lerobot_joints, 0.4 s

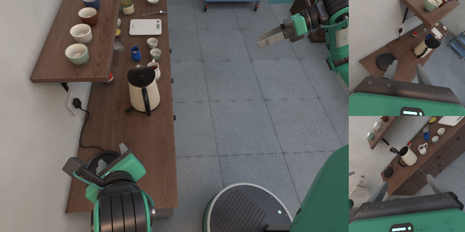R joints 61 59 -20 125 -95 85 48, 535 -265 447, 62 49 -61, 28 -87 -40, 110. L joints 57 58 -20 118 -108 89 37, 599 336 417, 70 -28 -65, -18 -96 22, 53. Torso joints 658. Camera 390 357 885, 32 -39 -86, -74 -67 2
{"right_j1.pos": 61.4, "right_j2.pos": 58.7, "right_j3.pos": -20.1, "right_j4.pos": 124.7, "right_j5.pos": -94.7, "right_j6.pos": 85.5, "right_j7.pos": 48.1, "right_grip.pos": 100, "left_j1.pos": 57.1, "left_j2.pos": 57.8, "left_j3.pos": -19.6, "left_j4.pos": 117.6, "left_j5.pos": -108.2, "left_j6.pos": 88.6, "left_j7.pos": 36.8, "left_grip.pos": 48, "t1.pos": 658.0}

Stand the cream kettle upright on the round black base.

{"right_j1.pos": 61.3, "right_j2.pos": 58.8, "right_j3.pos": -20.0, "right_j4.pos": 124.8, "right_j5.pos": -94.6, "right_j6.pos": 85.4, "right_j7.pos": 48.1, "right_grip.pos": 100, "left_j1.pos": 62.9, "left_j2.pos": 44.3, "left_j3.pos": -33.9, "left_j4.pos": 116.7, "left_j5.pos": -131.1, "left_j6.pos": 95.1, "left_j7.pos": 54.8, "left_grip.pos": 48, "t1.pos": 658.0}
